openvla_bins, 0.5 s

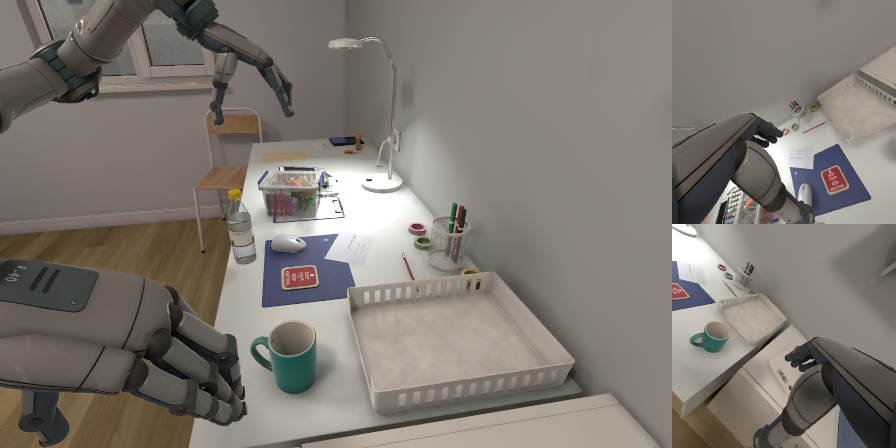R -132 123 244, 2 87 49, 95 -17 27, 93, tips 15 -10 122, 21 103 119, 4 105 123, -13 105 119, -28 101 98. L -132 -181 569, 2 87 48, -95 17 -27, 93, tips 15 10 122, 21 -103 119, 4 -105 123, -13 -106 119, -28 -102 98. Camera 1152, -2 -87 -48

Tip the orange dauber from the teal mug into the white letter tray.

128 128 128 128 128 128 255 128 128 128 128 128 128 128 128 128 128 128 128 128 128 128 134 155 115 113 128 119 255 128 128 128 128 128 128 128 128 128 128 128 128 128 128 128
